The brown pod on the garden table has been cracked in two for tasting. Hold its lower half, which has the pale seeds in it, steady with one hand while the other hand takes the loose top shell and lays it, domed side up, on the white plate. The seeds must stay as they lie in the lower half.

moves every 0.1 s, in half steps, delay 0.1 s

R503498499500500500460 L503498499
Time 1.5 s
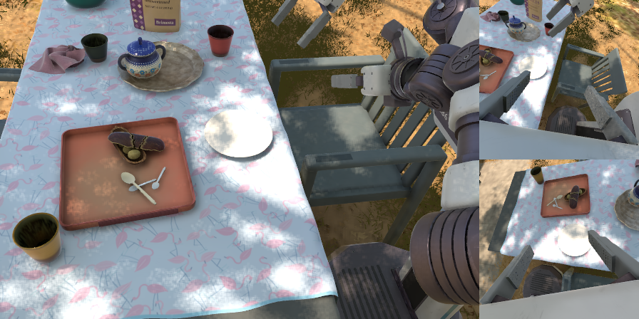C547 R538634479442573465453504588104e628575542 L568621420482560578598502521104e569591307

R494510494499494502460
R479528486498484506460
R465544479495474509460
R457554477494468511460
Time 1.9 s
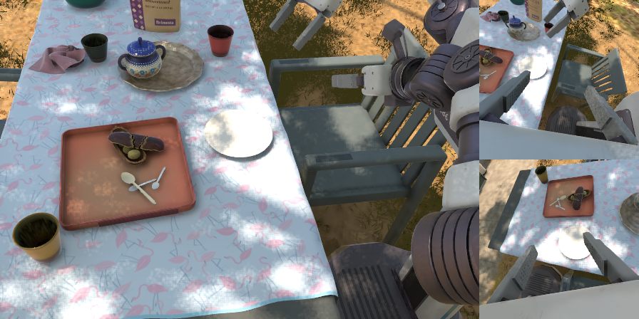C547 R534638477443572460446504584082e625579543 L568621420482560578598502521104e569591307

R453560471494466511460 L503500499
R452564466494466511460
R450566461495466513465
R446568454495466513500
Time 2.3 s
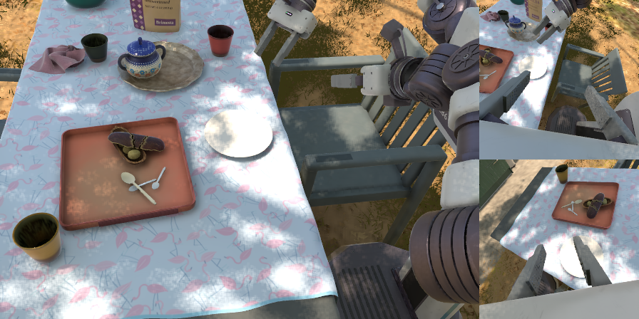C547 R524651471450565443426502567046e613596547 L568621420482560578598502521104e569591307

R449566453501468509500
R456560457510470501500
R461554461520470498500
R465550460524472498500
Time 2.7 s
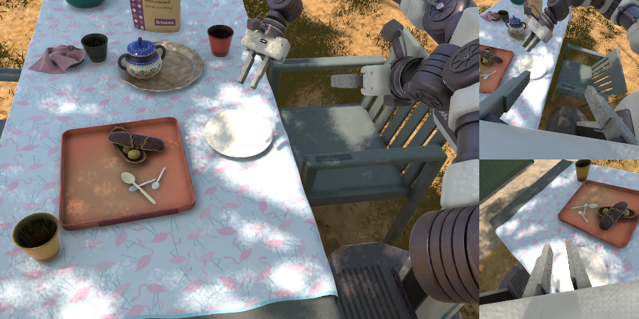C547 R513665461463565434412498548024e594620543 L568621420482560578598502521104e569591307

R466552458525472496500
R466554457525472496500e395518430
R463556455527470497500e399492427
R461554455527472497500e400478421
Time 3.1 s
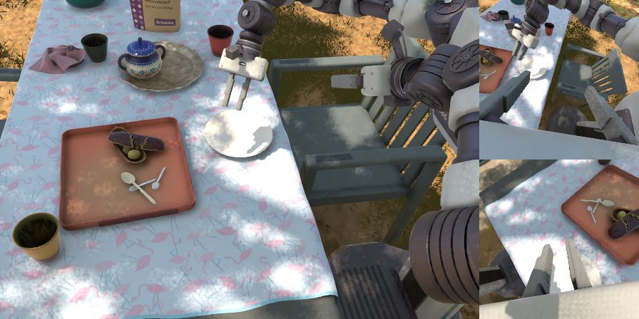C547 R505678452478577440404494526024e572631529 L568621420482560578598502521104e569590307

R457556453527472497500e407468415
R457556453527472497500e412460406
R457556453525472496500e415458392
R457556453525474496500e422458378
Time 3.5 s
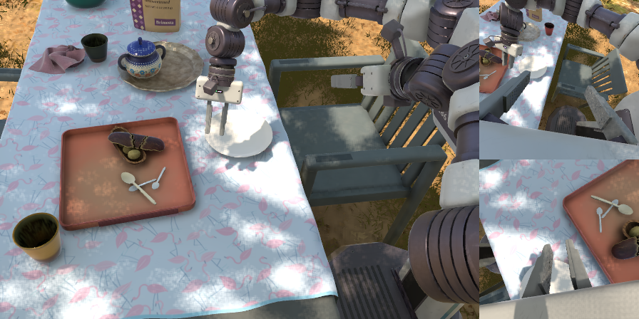C547 R495690442493588452400494503024e552625511 L568621420482560578598502521104e569590307

R457558453524474498500e428464361
R456556455524474498500e440470339
R463548462522476499500e455486336
R470536471517482500500e476506345
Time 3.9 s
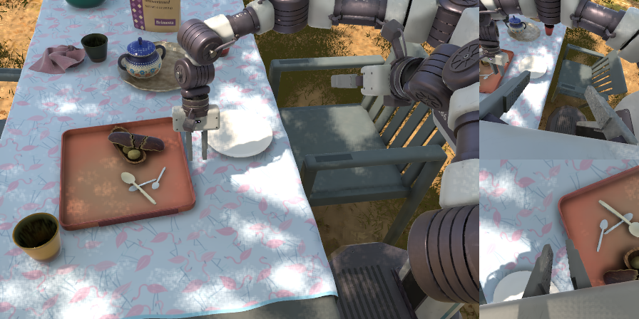C547 R485703433504595468402499482024e537617482 L568621420482560578598502521104e569590307

R482522479511488500500e490510382
Re498510440
R502500501
hold
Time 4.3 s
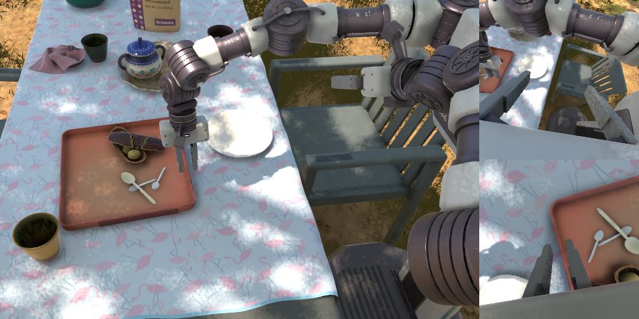C547 R481706429507597475403500474024e535617460 L568621420482560578598502521104e569590307

hold
hold
hold
hold
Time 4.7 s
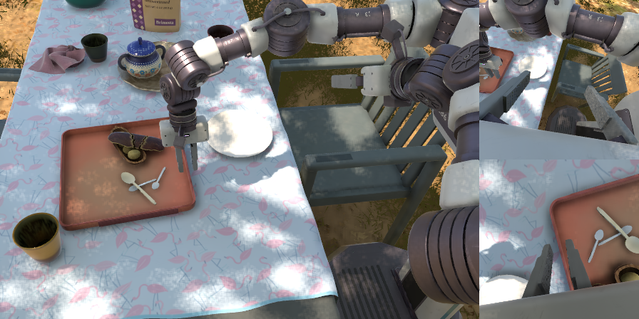C547 R481707429507597475403500475024e535617459 L568621420482560578598502521104e569590307

R511496500
R513496500
hold
hold
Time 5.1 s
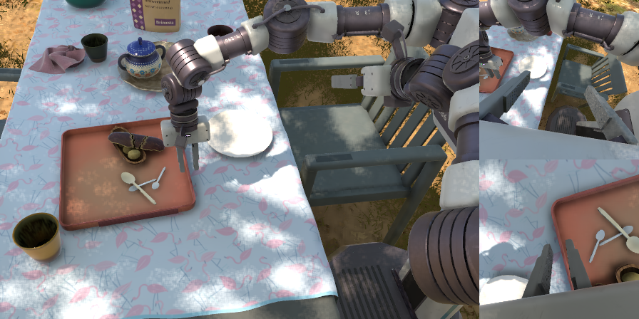C547 R482707429507597475403500475024e535617461 L568621420482560578598502521104e569590307

hold
R508516496
R508534494e503520486
R508546494e502528482
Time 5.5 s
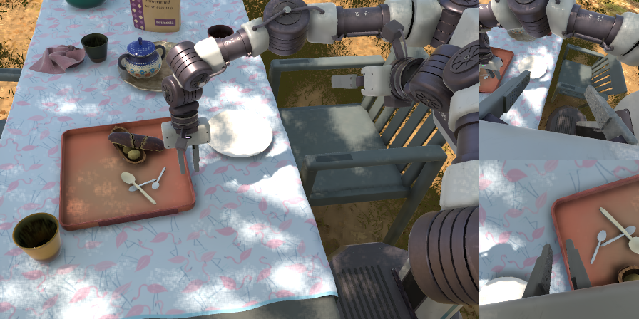C547 R482709429507597475403500475024e535618461 L568621420482560578598502521104e569590307

R508546494e504536476
R508540494e505536474
R506528496501500503500e505528479
R505514498e504518482
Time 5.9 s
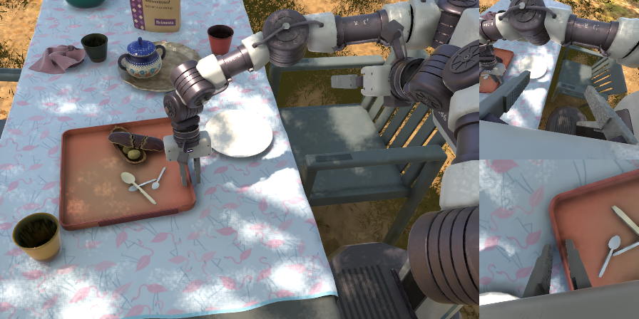C547 R483719427507597475403500475024e535623458 L568621420482560578598502521104e569590307

R506504500e502510488
Re500504494
hold
hold
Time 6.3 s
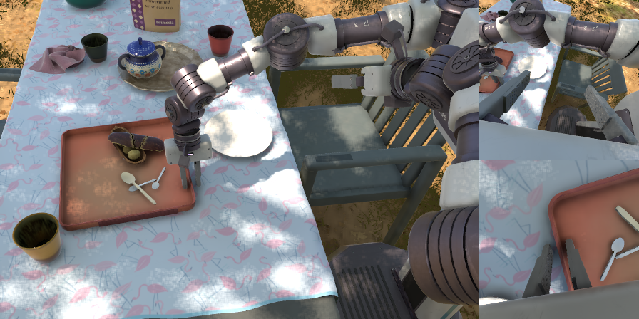C547 R483720427506597475403500475024e536625457 L568621420482560578598502521104e569590307

hold
hold
hold
R504496501
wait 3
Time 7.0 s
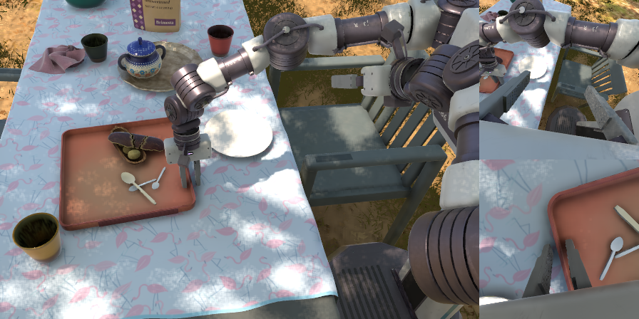C547 R483720427506597475403500475024e536625457 L568621420482560578598502521104e569590307

R506500500500500500476
hold
R506502502
hold
hold
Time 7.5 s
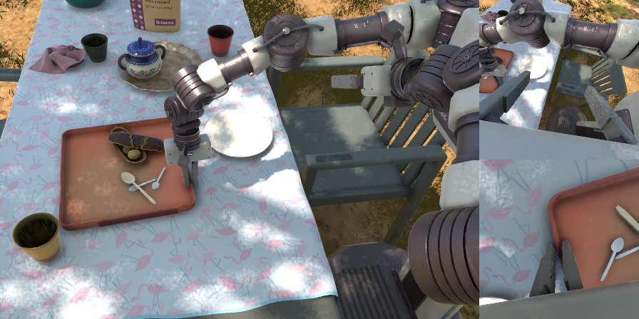C547 R483720427506597475403500475008e536625457 L568621420482560578598502521104e569590307

hold
hold
R507498492500502500500
R508498482500504500500
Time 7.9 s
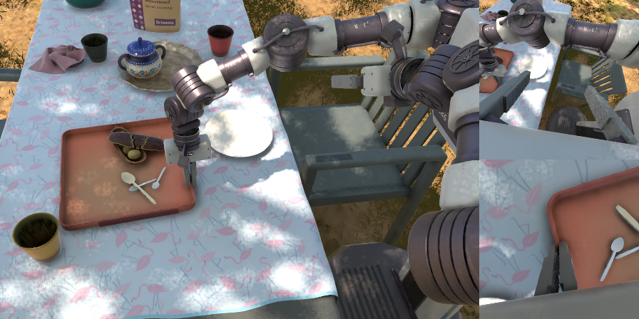C547 R483721427506597475403500475005e536626457 L568621420482560578598502521104e569590307

R512498472500506500500
R513498464500506500500
R513498456500506500500
R515498446500508500500
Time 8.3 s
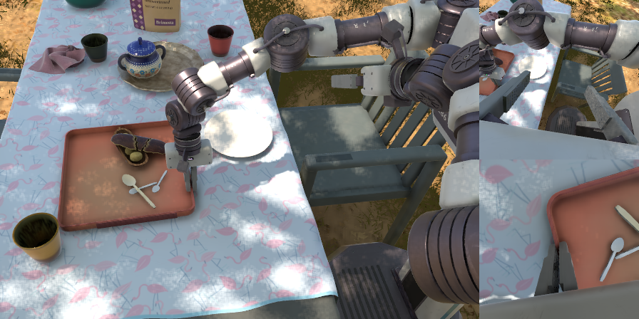C547 R483721423505597475402500480005e536626456 L568621420482560578598502521104e569590307

R515498438500508500500
R515498431500510500500
R519498426500510500500
R522498425500510500500
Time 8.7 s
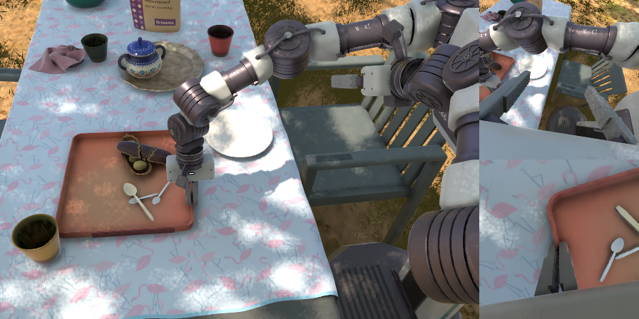C547 R485721410503597475401500489005e536626450 L568621420482560578598502521104e569590307

R526498426500512500500
R529498428500512500500
R537498430500514500500
R544500435500514500500
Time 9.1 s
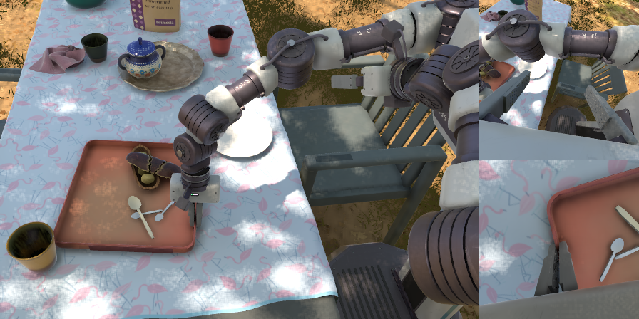C547 R488721395499597475400500502005e537627443 L568621420482560578598502521104e569590307

R548500442500516500500
R549498449500516500500
R548498460498516499500
R543498468498514499500
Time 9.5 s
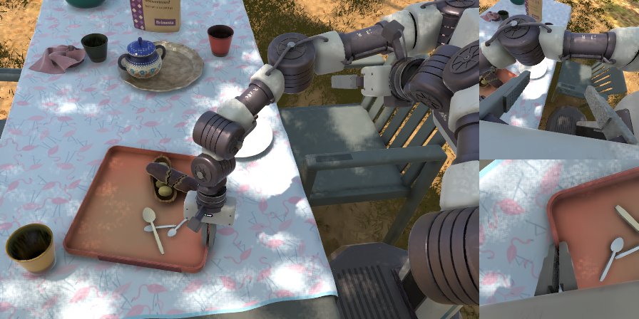C547 R497721382496597475401499515005e538628442 L568621420482560578598502521104e569590307

R535498474498512499500
R529500478498510499500
R522500484498508499500
R517498489498506499500
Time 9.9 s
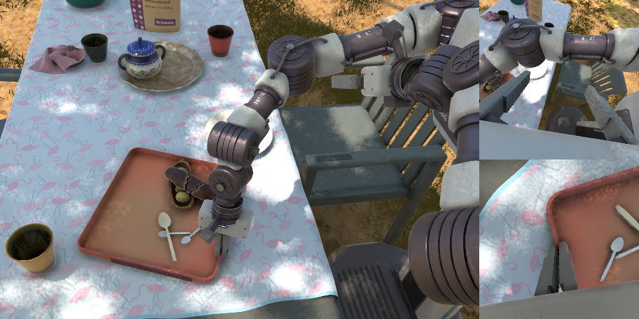C547 R504721376494597476403500523005e538630442 L568621420482560578598502521104e569590307

R511498493498504499500
hold
hold
hold
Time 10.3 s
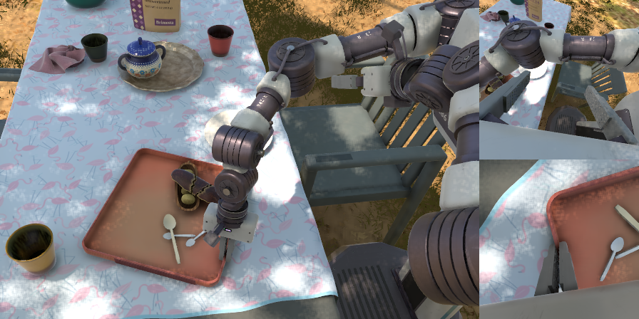C547 R506721374493597476403500526005e539631442 L568621420482560578598502521104e569590307

R502498501500502500540 L502498501500500500467
R502496501500502500540
R501494503500502500540
R503488503500502500540 L501504503
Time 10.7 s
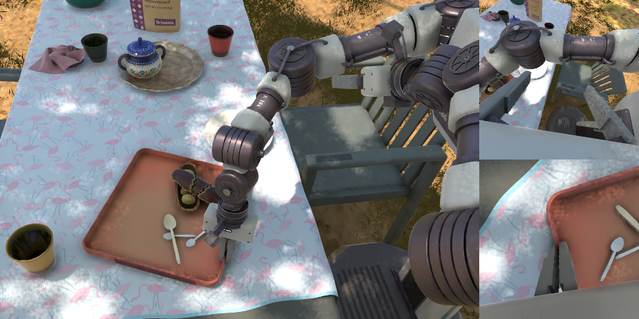C547 R506720374493597476403500526005e539631441 L568621420482560578598502521098e569590307

R503470503497500501540 L482522502499492502500e506496496
R502450507497500501540 L461544501497484503500e498506499
R501434515497500501540 L445562500497476503500e483534511
R496424524498498499540 L432574500497472503500e474552519
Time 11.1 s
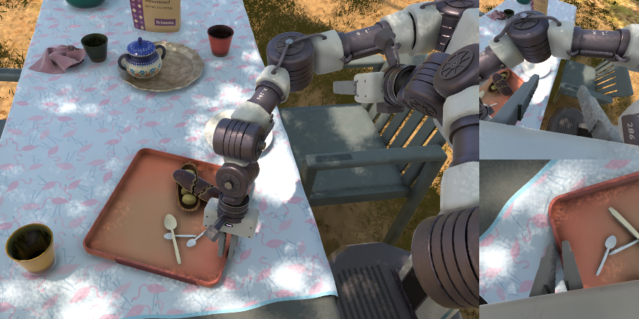C547 R506715374493596474403500526017e537628445 L564626419477560576596503526071e569590307

R485428548496496501540 L424580499496470505500
R478442571494494500540e494478578 L427580498496472505500
R473454590491492501500 L427582498496470505500
R470468593489490500500 L427580498496470505500
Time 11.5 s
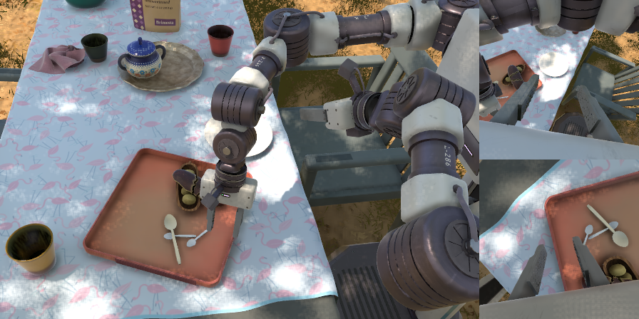C547 R503700384493595471403500523053e535620457 L548642419461561569589506545071e563602312

R467474594491490501500 L427580496496470505500
R467476594491492501500 L428582494496470505500
R467478594491492501500 L429580492496470505500
R467478594493492502500 L429580492496468505500
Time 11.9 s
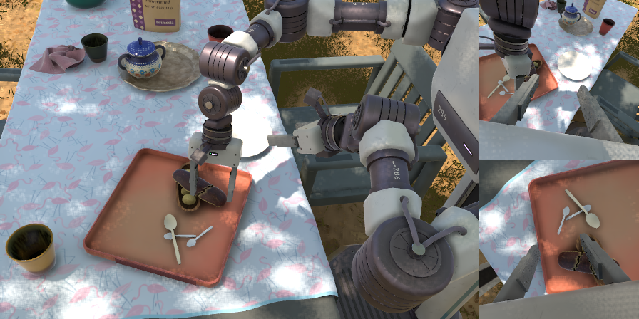C547 R496694404494593464401500516075e536618477 L532660418445561557577510563071e560617318

R468478593494492500500 L431578493496468505500
R467478594492494499500 L433576492498468506500
R467480594491492501500 L438572491498468506500e507562528
R468486593490490503500 L444568491496468505500
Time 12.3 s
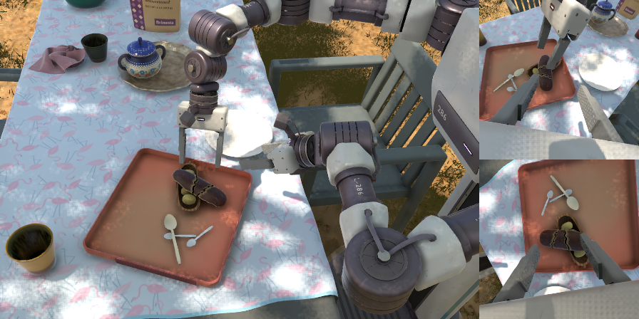C547 R488690424496591458401501511075e540615489 L517677417432561542561514578071e560633324

R473506577490492503500 L448568497498476506500
R478528558493494502500 L452570498499484504500
R487546525496496501500 L461566497499486504500
R495548496497496501500 L473550499501488504500
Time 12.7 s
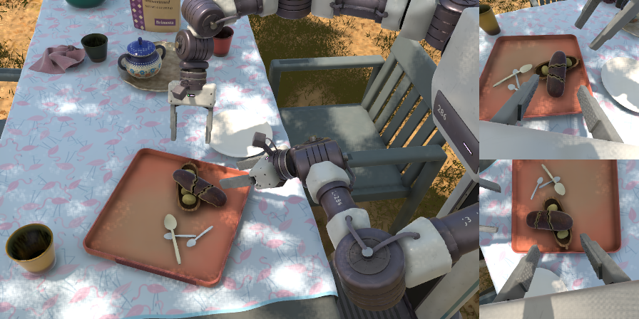C547 R481692442498587451400500505075e541614493 L505693416425560527546518587071e561642330

R503534491 L487528500
hold
L502496501500500500500
hold
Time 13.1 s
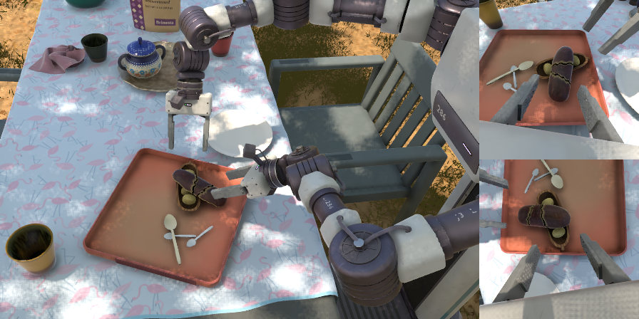C547 R480699441499587450400500503075e540618490 L501701416422559523540519589071e561643333

hold
hold
hold
L505498498
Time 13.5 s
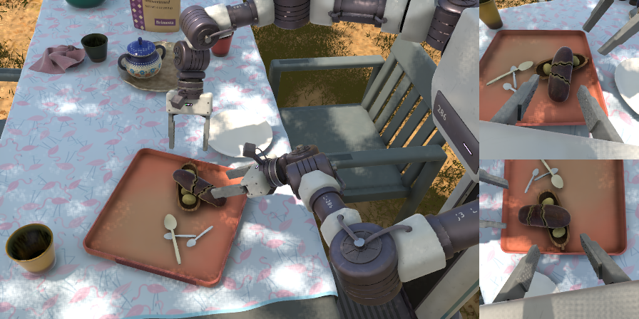C547 R480699442498587450400500503075e540618490 L501700416422559523540519589071e561643333

R504498495 L505496498
hold
hold
hold
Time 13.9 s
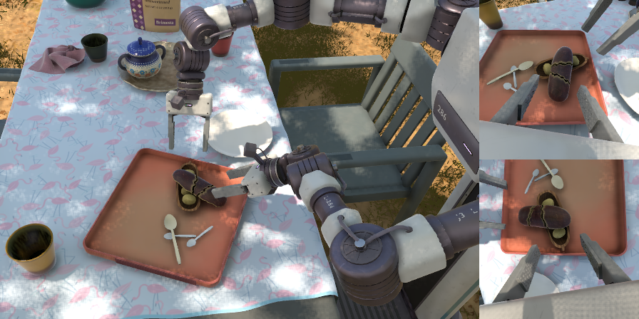C547 R480699441498587450400500503075e540618489 L501700416422559523541519589071e561643333

R505516493
R505536487
R503550484
R504552482
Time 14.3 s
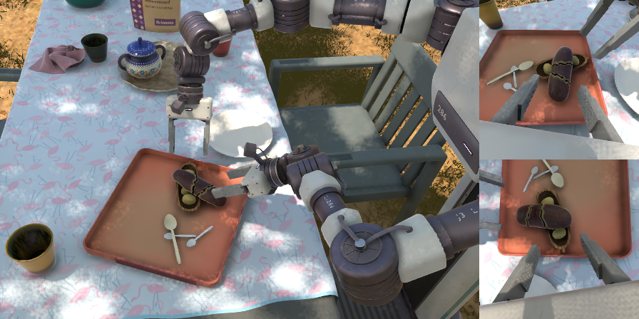C547 R480703440499587450400500503075e540621488 L501700416422559523540519589071e561643333

R504548482
R505542485
R502530488
R503520491
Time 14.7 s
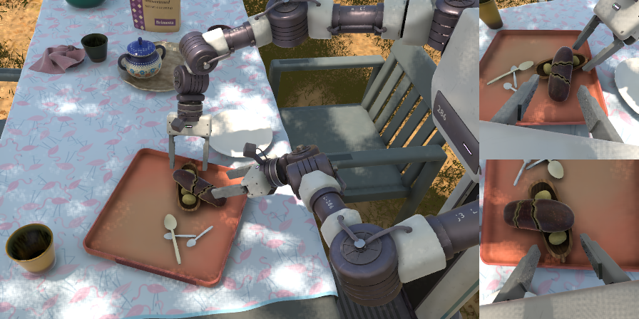C547 R480713437499587450400500503075e539627483 L501700416422559523540519589071e561643333

R504508495
hold
hold
R505498498
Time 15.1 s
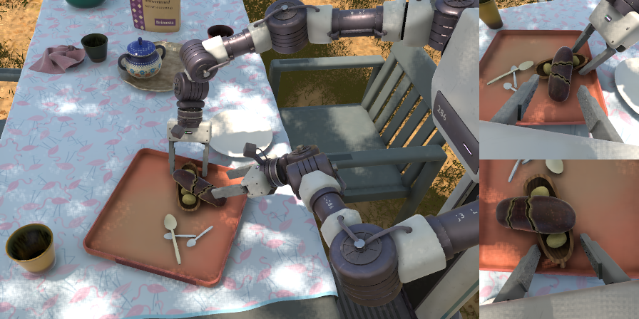C547 R480716436498587450400500503075e539629480 L501700416422559523541519589071e561643333

R505498498500500500478 L501500498
L494514500
L485530505500498500500
L480538508
L478540507
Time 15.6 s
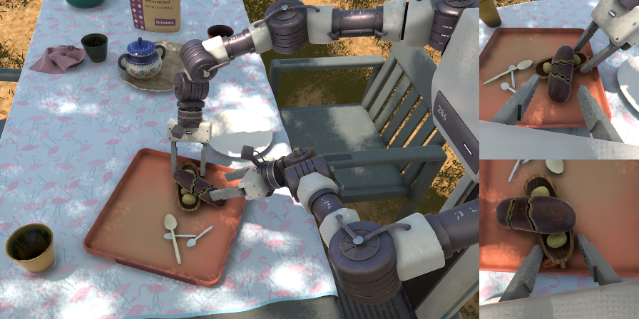C547 R480717435499587450400500503055e539629480 L499705417422559522540519590071e560644336

L479536505
L482530504
L488524504
L491516501
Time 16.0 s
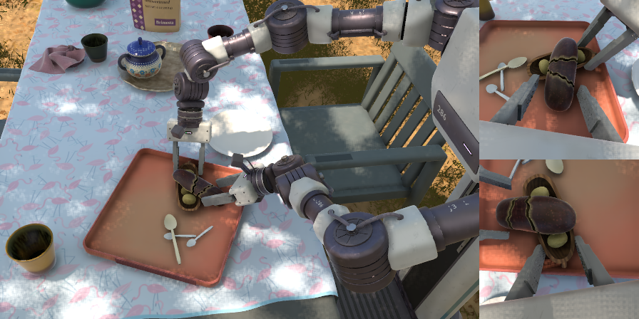C547 R480717436499587450400500503054e539629480 L494712418422559522540519590071e560645340

L496506499
hold
L503498499
hold
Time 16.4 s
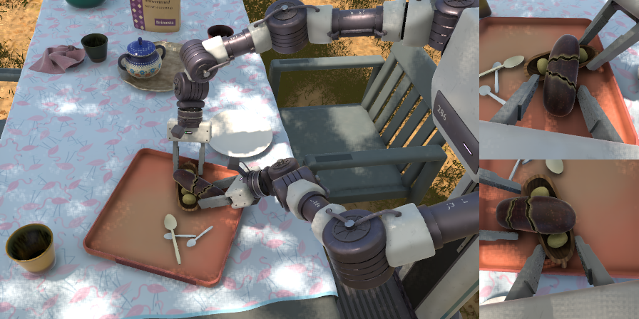C547 R480717436498587450400500503054e539629480 L493714419422559522540519590071e560645341

hold
hold
hold
hold
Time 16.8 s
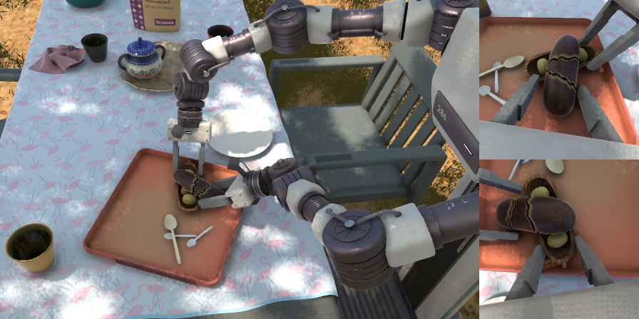C547 R480717436499587450400500503054e539629480 L493714419422559522540519590071e560645341

hold
L502500501500500500485
L500500500
hold
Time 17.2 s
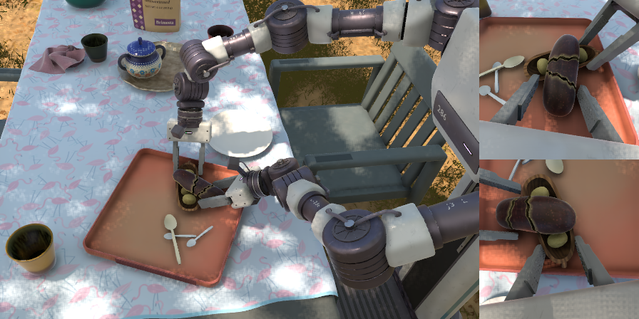C547 R480717436499587450400500503054e539629480 L493714419422559522540519590071e560646341

L501500498
L501500498
hold
L501500498500500500496
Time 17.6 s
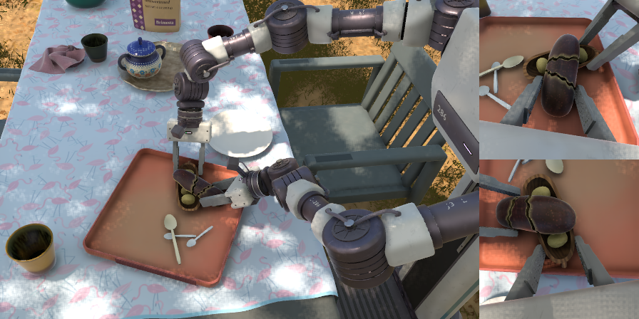C547 R480717436498587450400500503054e539629480 L493715419422559522540519590059e560646342

hold
hold
R506496500 L506488496499500497500
L510476495500500494500
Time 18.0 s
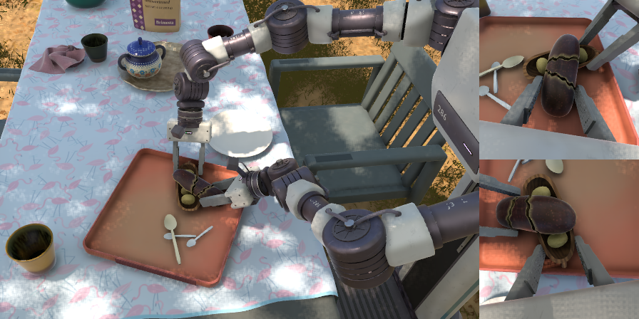C547 R480717436498587450400500503054e539629481 L493715419423559522540519590058e560645341

L513470494502500494500
L513472492502500494500
L508482494
hold
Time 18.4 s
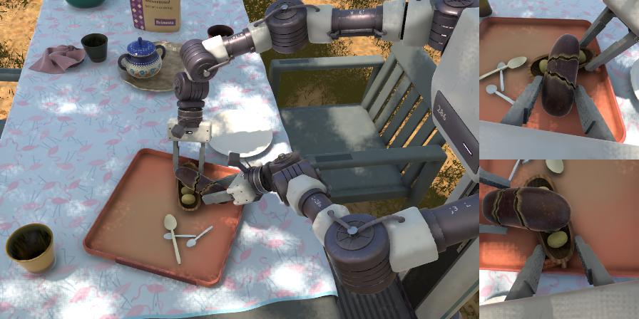C547 R480716436499587450400500503054e539629481 L495710418425562523541516590058e560645338

hold
L517492493501500496500
L535486485501500490500
L549482475503500486500
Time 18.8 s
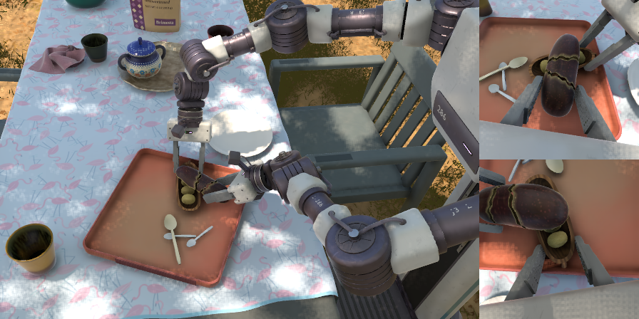C547 R480717436499587450400500503054e539629481 L496709417426563523541515590058e560645337

L561478477504502482500
L576476495503506480500
L585474519503510480500
R504498499 L582478552501518485500
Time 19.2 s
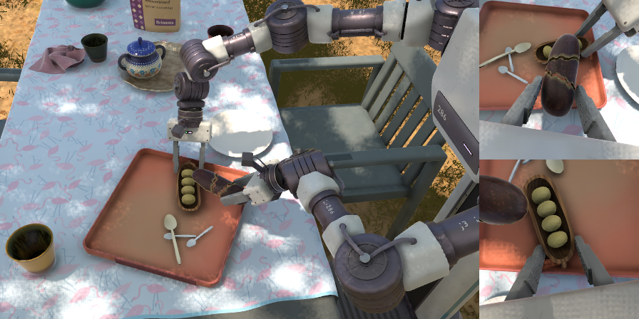C547 R480716436499587450400500503054e539629481 L511704414436572527545507589058e563646332

L572486580499524491500
L557492598498526493500
L542496604499526496500
L525504606499528496500
